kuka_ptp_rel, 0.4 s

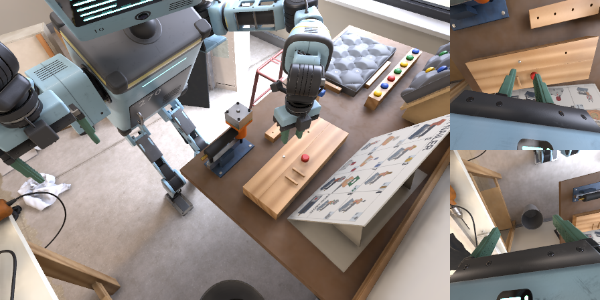R joints 38 132 24 112 -39 97 -147, 340 -344 363, 0 0 -100, 0 100 0, 110. L joints 133 28 -95 88 101 -91 35, 556 131 139, -1 -1 -100, 41 91 -1, 37. Torso joints 346. Base. Camera 787 -312 768, -45 37 -82, 71 69 -8

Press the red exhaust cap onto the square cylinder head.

R: PTP_REL {A1 0.10, A2 0.07, A3 0.09, A4 -0.14, A5 0.10, A6 0.15, A7 -0.03}
L: PTP_REL {A1 -1.53, A2 -1.71, A3 -3.32, A4 -7.67, A5 -0.46, A6 3.01, A7 9.44}
SET_torso({t1 -1.1})
